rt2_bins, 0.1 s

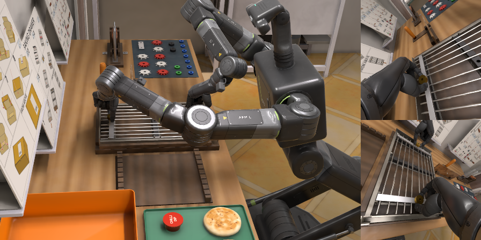R 370 1 884, 0 0 -100, 92 -39 0, 11, tips 14 28 124, 15 64 125, 6 44 65, -10 41 57, -22 40 52. L 671 5 885, 0 0 -100, -18 98 0, 11, tips 17 -28 124, 15 -64 125, 6 -44 68, -10 -40 60, -21 -39 55. Base. Camera 638 1454 1803, -12 -83 -54, -99 11 5

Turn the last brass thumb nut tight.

0 128 128 127 127 128 126 224 127 127 128 128 128 128 128 128 128 128 128 128 128 128 128 128 128 129 127 128 125 226 129 129 128 128 126 128 128 128 128 128 128 128 128 128 128 128 128 128
